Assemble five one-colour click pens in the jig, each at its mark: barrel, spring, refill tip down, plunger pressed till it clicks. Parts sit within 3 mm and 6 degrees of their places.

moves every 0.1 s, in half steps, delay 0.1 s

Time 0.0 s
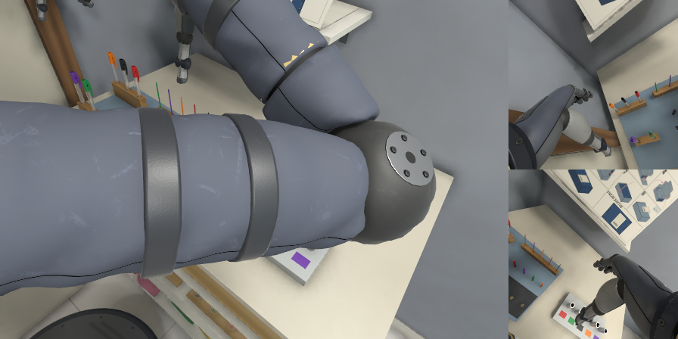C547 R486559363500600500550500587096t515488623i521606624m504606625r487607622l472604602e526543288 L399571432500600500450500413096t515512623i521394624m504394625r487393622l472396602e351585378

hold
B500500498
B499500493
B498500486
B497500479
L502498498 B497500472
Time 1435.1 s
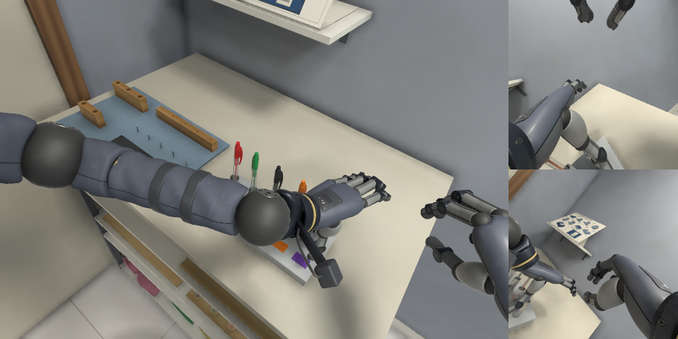C547 R564578301495568573494427568022t515528625i523566625m507566626r490540566l479539560e558542175 L552614324544589516426545450096t515536606i521370607m504369608r488369604l470376584e436582328

hold
L502550500
L502538502
L504520501
L504490501e496502499
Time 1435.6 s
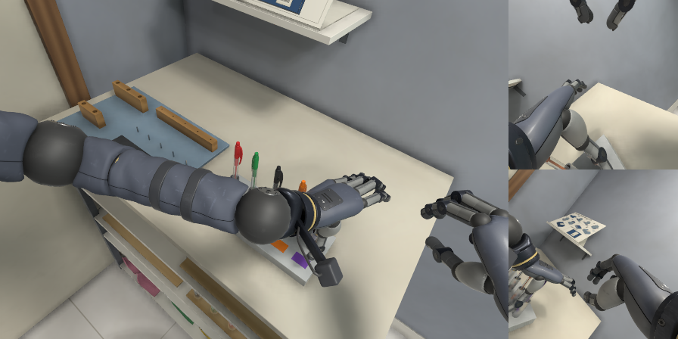C547 R564578301495568573494427568022t515528625i523566625m507566626r490540566l479539560e558542175 L552614323542589516426544450096t515536606i521370607m504369608r488369604l470376584e436582328

L498458500e496492511
L475434506e479488525
L443428514e457490539
L418444522e436496546
R496500503 L405462526e420498544
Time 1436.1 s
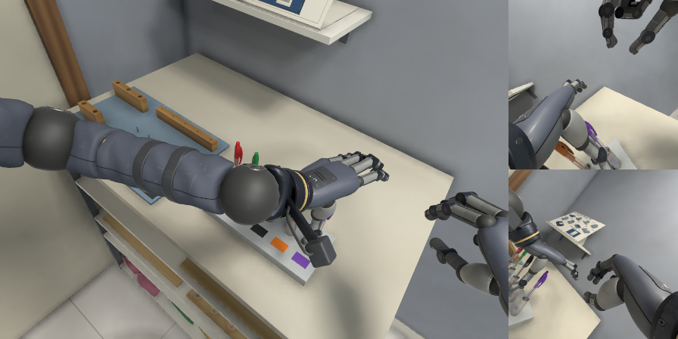C547 R565578301495568573494427568022t515528625i523566625m507566626r490540566l479539560e558542175 L542599326545588517428547449096t515536606i521370607m504369608r488369604l470376584e428580336

L401472527e411496541
L403472524e411490537
L401474525e408486534
L399474525e405482530
L399472525e403476528
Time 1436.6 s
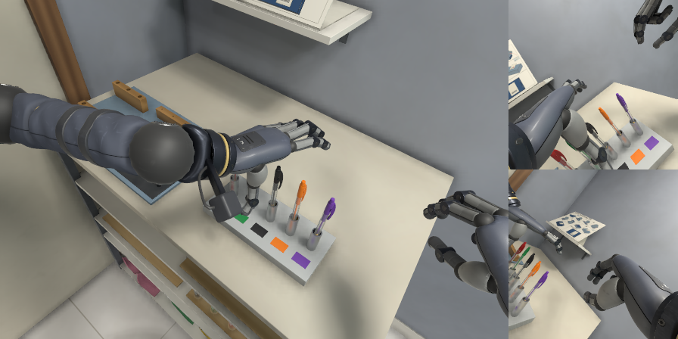C547 R565578301495568573494427568022t515528625i523565625m507566626r490540566l479539560e558542175 L519593332545588517428547449096t515536606i521370607m504369608r488369604l470376584e409578344

L403472524e404470522
L410476523e408466518
L422480520e417464512
L443484512
L463488509
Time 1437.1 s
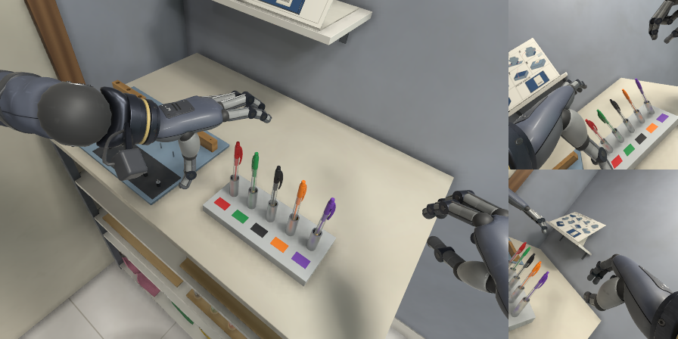C547 R565578301495568573494427568022t515528625i523566625m507566626r490540566l479539560e558542175 L494585339545588517428547449096t515536606i521370607m504369608r488369604l470376584e381569350

L482496505
hold
hold
hold
hold
Lt500498503i501503503m500501501r500502501
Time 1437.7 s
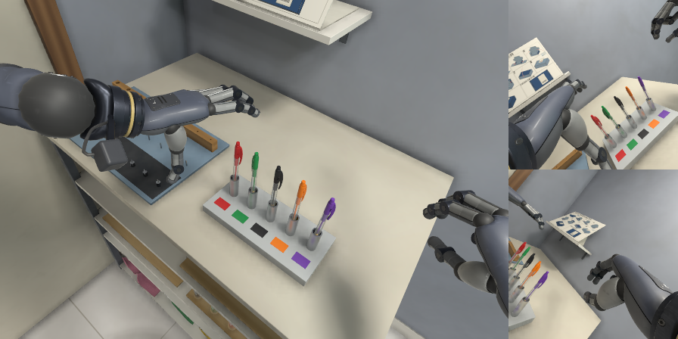C547 R565578301495568573494427568022t515528625i523566625m507566626r490540566l479539560e558542175 L492585339545588517428547449096t515536606i521370607m504369608r488369604l470376584e379568350

Lt503492509i502509509m501507507r499518507l500505506
Lt500484513i502516512m502515512r500565504l503537521
Lt500482512i502519513m502518513r501581477l507573507
Lt502485508i501512507m501515509r503562453l508575472
Lt502491504i500509504m501510505l506542455
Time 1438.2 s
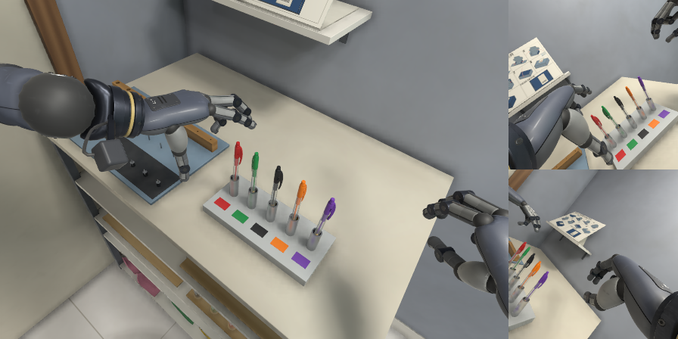C547 R565578301495568573494427568022t515528625i523565625m507566626r490540566l479539560e558542175 L492585339545588517428547449096t516519620i524388621m506386621r488447596l475437601e379568350

Lt499496502r501505483l502511470
Lr501501496l501501492
Lm500501501l501500498
L500500502500502502500t499487502i500513502m500510501r500500499l500499497
L503500506501506504500t499486502i500517502m500513501
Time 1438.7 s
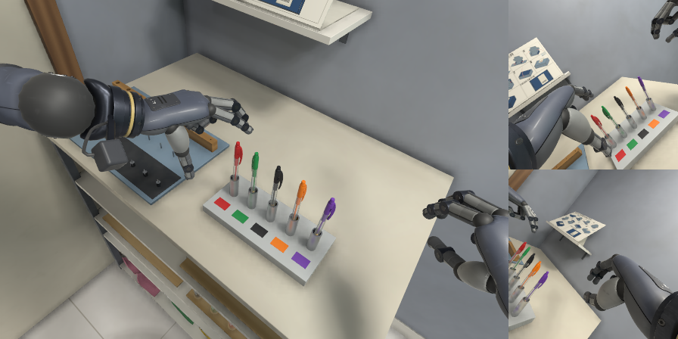C547 R565578301495568573494427568022t515528625i523566625m507566626r490540566l479539560e558542175 L492585339545588517427546449096t515510623i523398625m506396625r490460567l479461561e379568351

L506500511499512510500t500486501i500515501m500512500
L507500517500520514500i500511500m500511500
L509498521501526518500i500510500m500511500
L512498525501530520500t500500498i500511500m500512500
L514498524499532520500t500498498i500511500m500512500
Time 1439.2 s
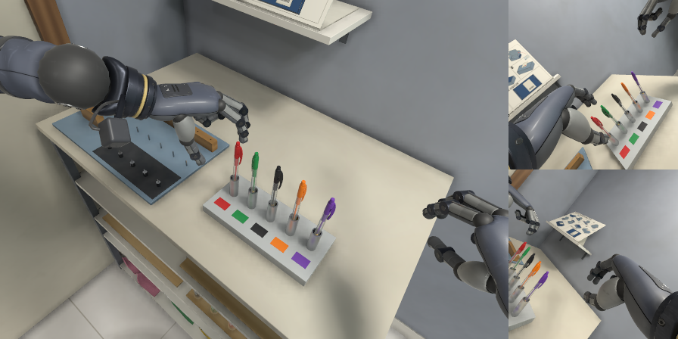C547 R565578301495568573494427568022t515528625i523565625m507566626r490540566l479539560e558542175 L494585343536593511415537463063t515495626i523419626m506414626r490460566l478460560e379561354

L514498524499532520500t500492500i500511500m500512500
L512498525499532522500t500489500i500506500m500511500
L512498525499532522500t500489500i500504500m500506500
L514500524499532522500t500489500m500504500
L514502524501532522500t500493500
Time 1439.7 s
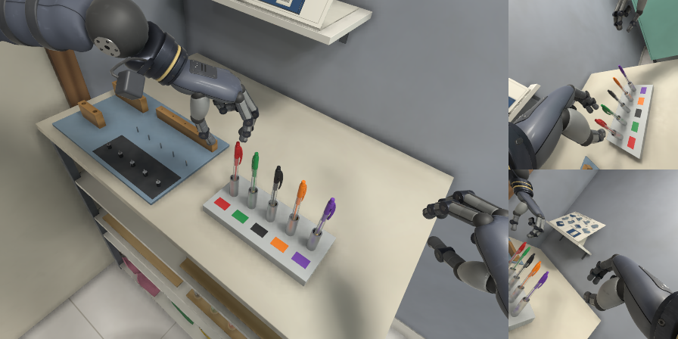C547 R565578301495568573494427568022t515528625i523566625m507566626r490540566l479539560e558542175 L497585349519598502402519490038t515484625i523431626m506430626r490460566l478460560e384548361

L513504522501530520500t500492498i500505498m500505498r500500499
L513506518499528518500t500497500i500500499m500500499
L510510515500522516500t500494499i500502499m500502499
L506512511500516512500t501487497i499505499m500505498r500500497l501500498
L503510506501510506500t499500500i500499501m500499501r500500501l500501500
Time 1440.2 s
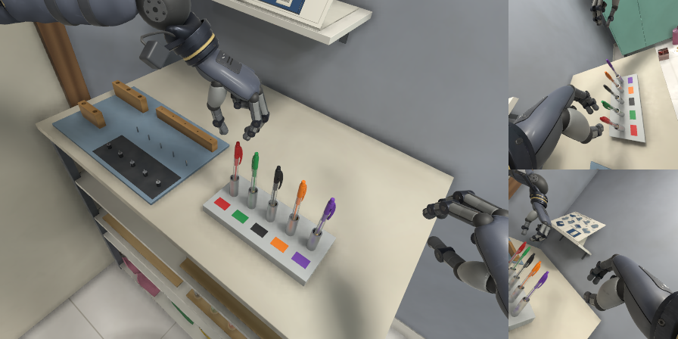C547 R565578301495568573494427568022t515528625i523566625m507566626r490540566l479539560e558542175 L499587355501600500401501515020t516471623i523435624m506435624r490460565l479460559e396542363

Lt499504501r500500501
Ll500500501
L498500500500500500500
Lt500498500i500501500m500502500
Lt501493499i500504499m500504499r500500498l500500499
Lt500497500i500502500m500501500r500499500l501500500
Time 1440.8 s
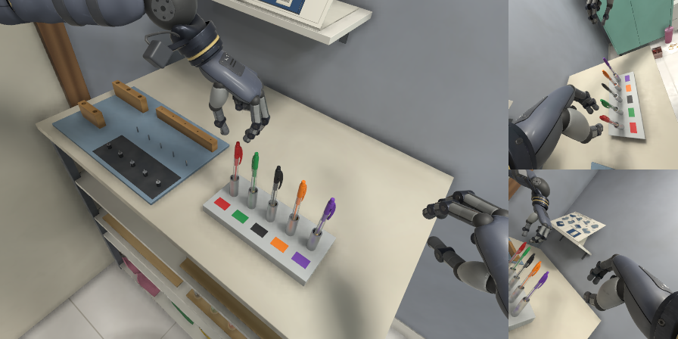C547 R565578301495568573494427568022t515528625i523565625m507566626r490540566l479539560e558542175 L499588355500600500402500517025t515473624i523433625m506433625r490460566l479461559e397542363

Lt500501500i501500500r500500501
Li500499500r500500501l500500501
Li500499500
hold
L502506500
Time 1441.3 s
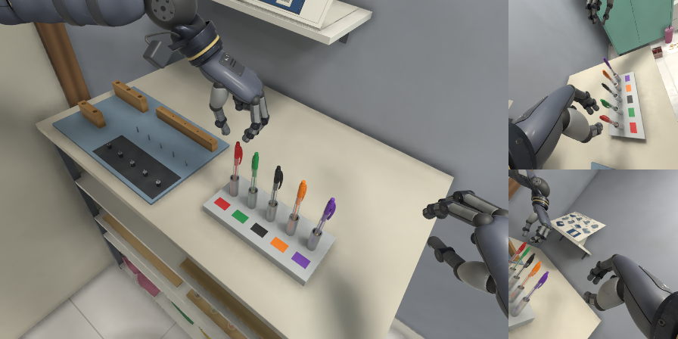C547 R565578301495568573494427568022t515528625i523566625m507566626r490540566l479539560e558542175 L499588355500600500402500517023t515473624i524434625m506434625r490460566l478461560e397542363

L502518498
L501534496e502508498
L499548496
L500550498
L500542500
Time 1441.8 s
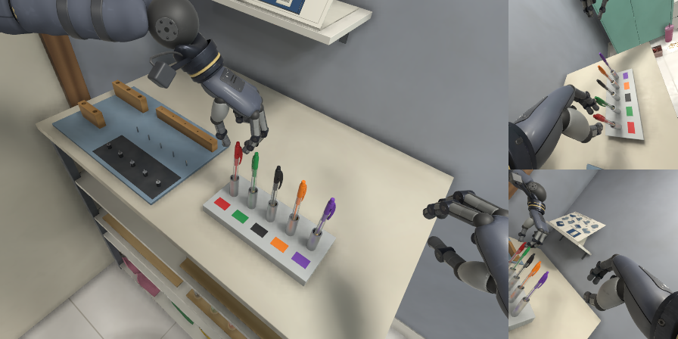C547 R565578301495568573494427568022t515528625i523566625m507566626r490540566l479539560e558542175 L500596354500600500402500517024t515473624i524434625m506434625r490460566l478461560e397544363

L500524500
L500510500
hold
hold
Lt500496500i500504500m500505500
hold
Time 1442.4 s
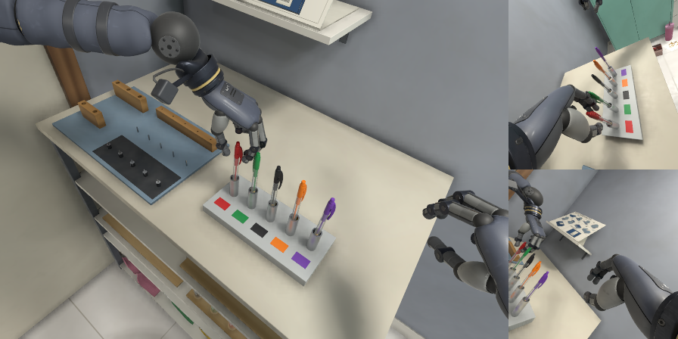C547 R565578301495568573494427568022t515528625i523566625m507566626r490540566l479539560e558542175 L500601354500600500402500517024t515473624i524434625m506434625r490460566l478461560e397547362

Li500505500m500505500
Lt500497500i500505500m500505500
Li500505500m500505500
Lt500497501i500505500m500506500
Lt500497501i500505500m500506500
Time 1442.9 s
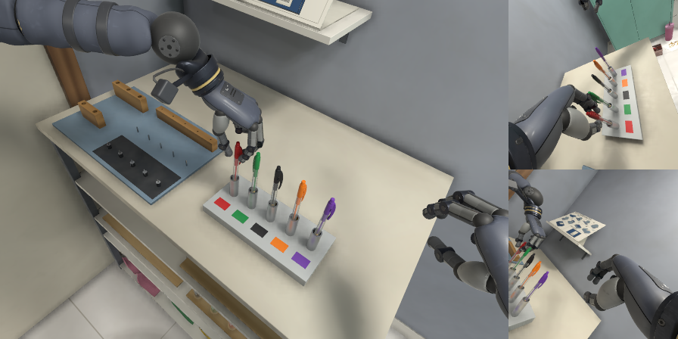C547 R565578301495568573494427568022t515528625i523566625m507566626r490540566l479539560e558542175 L500600354500600500402500517011t515468624i524441625m506442626r490460566l478461560e397547362

Lt500496500i500505500m500506500
Lt500494500i500505500
Lt500496499i500501500m500502499
Lt500494498i499501499m500502498r500500498l501500498
Lr500500497
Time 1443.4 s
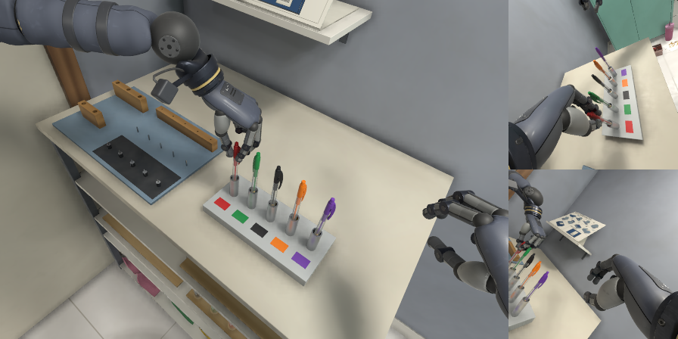C547 R565578301495568573494427568022t515528625i523565625m507566626r490540566l479539560e558542175 L500600354500600500402500517002t515465625i524447626m507448626r490460566l478461560e397547362

Lr500500497l501500497
Lt500496499r500500497
hold
Li500503499r500499498l500499499
hold
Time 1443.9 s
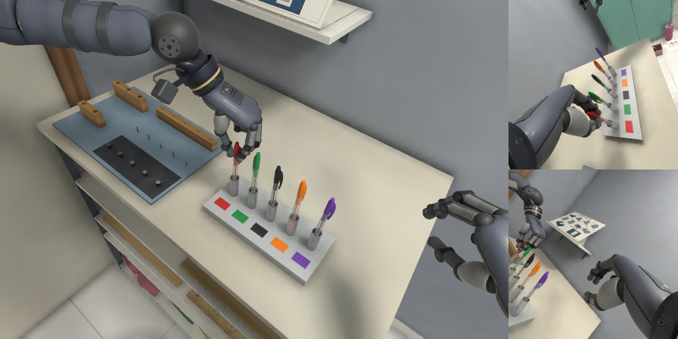C547 R565578301495568573494427568022t515528625i523566625m507566626r490540566l479539560e558542175 L500600354500600500402500517002t515464625i524446626m507447625r490460562l479461556e397547362

L500498500
L500496500
L498494500500492500500
L496494503500478500500
L494496503500468500500
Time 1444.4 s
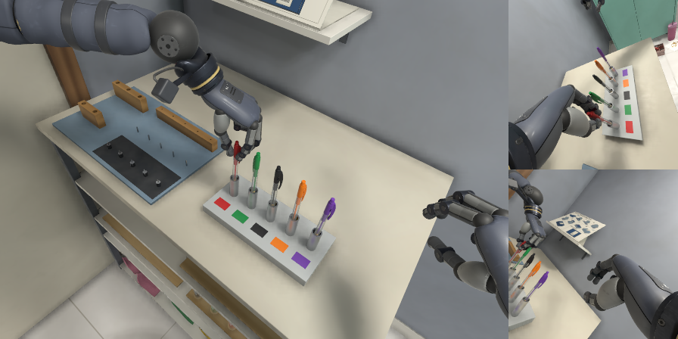C547 R565578301495568573494427568022t515528625i523566625m507566626r490540566l479539560e558542175 L500600355500600500401500513002t515464625i524446625m507448625r490459561l479460556e397547362

L496498501500466500500
L498500498500466500500
L500500498500466500500
L502502500500472500500
L502504500
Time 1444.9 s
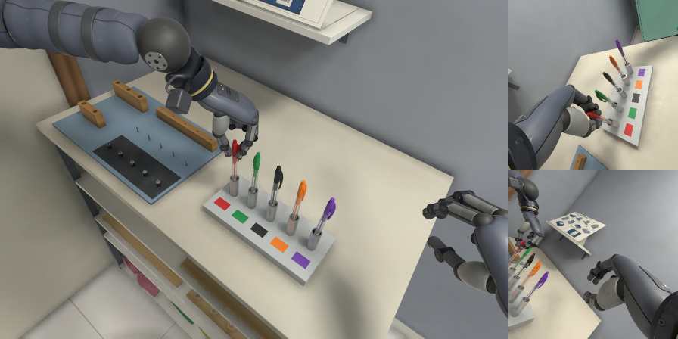C547 R565578301495568573494427568022t515528625i523566625m507566626r490540566l479539560e558542175 L499599355500600500402500482002t515464625i524446625m507448625r490459561l479460556e395548362

L500506500
hold
Lt500498499i499501499m500501499
Lt500499500i500501500m500501500
Lt500501500i500498500m500498500
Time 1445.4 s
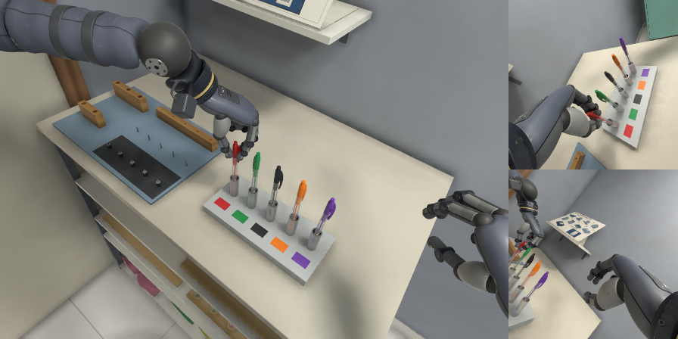C547 R565578301495568573494427568022t515528625i523566625m507566626r490540566l479539560e558542175 L499600355500600500402500479003t515465625i524446625m507447625r490459561l479460556e396549361

Lt500503500i500497500m500497500
Lt500504500i500496500m500496500
Lt500507500i500491500m500490500r500500501l500500501
Li500490500m500489500r500500502l500500502
Li500493500r500501503
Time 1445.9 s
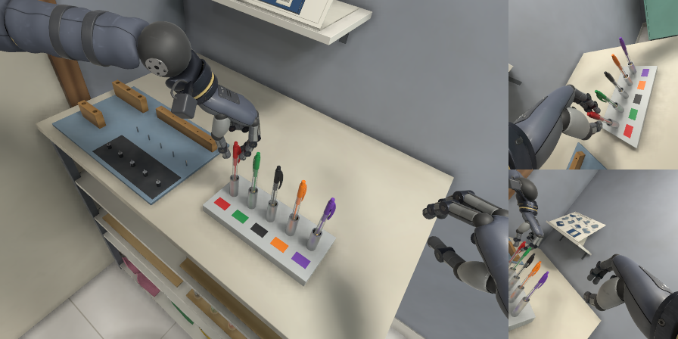C547 R565578301495568573494427568022t515528625i523566625m507566626r490540566l479539560e558542175 L499600355500600500402500479017t515471625i524439625m507439625r490459562l479460556e396549361

Lr500501503l500500502
Lr500500502
Lr500500502
Ll500501501
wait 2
L498488500e501486504
L498474500
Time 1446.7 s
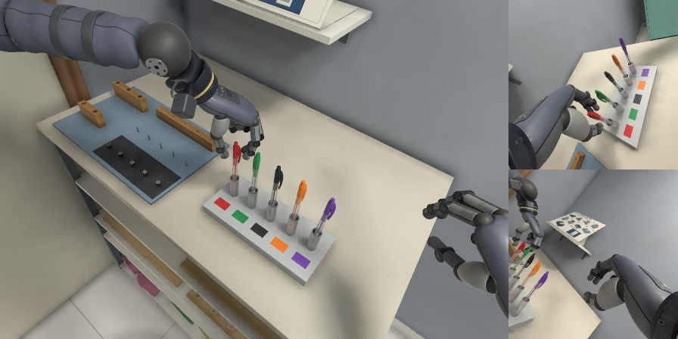C547 R565578301495568573494427568022t515528625i523566625m507566626r490540566l479539560e558542175 L499600355500600500402500479024t515473625i524434625m507434625r490460566l478461559e396549361

L500456500
L500448498
L502452500
L500468500
L500484500
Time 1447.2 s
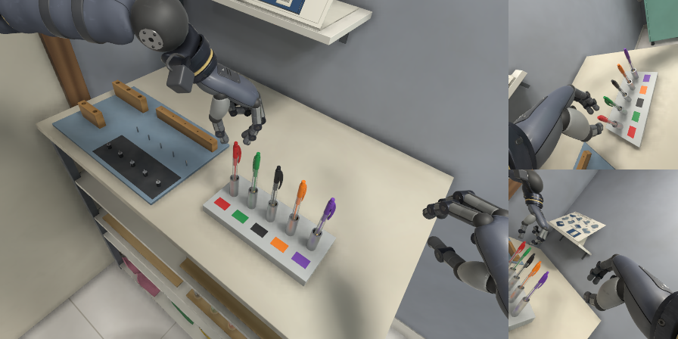C547 R565578301495568573494427568022t515528625i523565625m507566626r490540566l479539560e558542175 L499590355500600500402500479024t515473625i524434625m507434625r490460566l478461559e396544363

L500494500
hold
hold
L504500497500496500500
L507500495500490500500
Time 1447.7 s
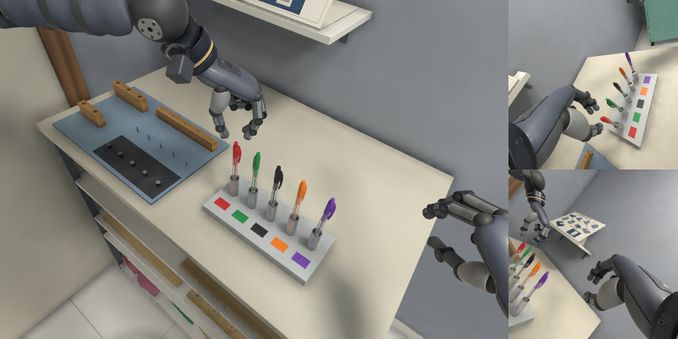C547 R565578301495568573494427568022t515528625i523566625m507566626r490540566l479539560e558542175 L499588355500600500402500479024t515473625i524434625m507434625r490460566l478461559e396543363

L511500490500482500500
L514500488500476500500
L520500485500472500500
L522500485500468500500
L524500482500466500500
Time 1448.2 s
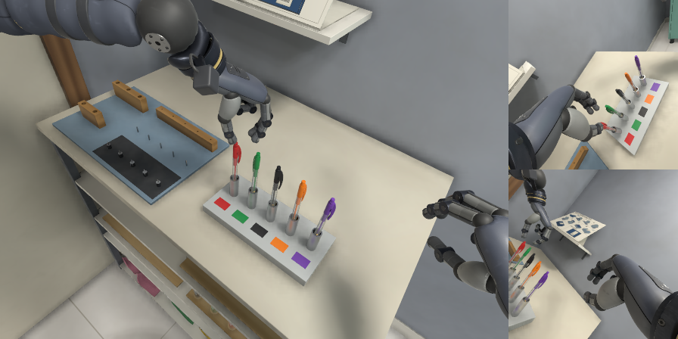C547 R565578301495568573494427568022t515528625i523565625m507566626r490540566l479539560e558542175 L503588352500600500409500460024t515473625i524434625m507434625r490460566l478461559e401544363

L524500482500466500500e548502495
L520500485500470500500
L516498487500474500500
L513500490500480500500
L509500495500486500500
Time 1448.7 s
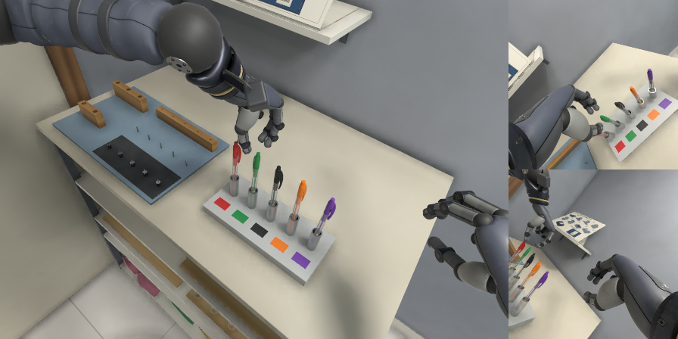C547 R565578301495568573494427568022t515528625i523566625m507566626r490540566l479539560e558542175 L509588348500600500423500436024t515473625i524434625m507434625r490460566l478461559e413546361

L504500497
hold
hold
L498512500
L498528500500502502500
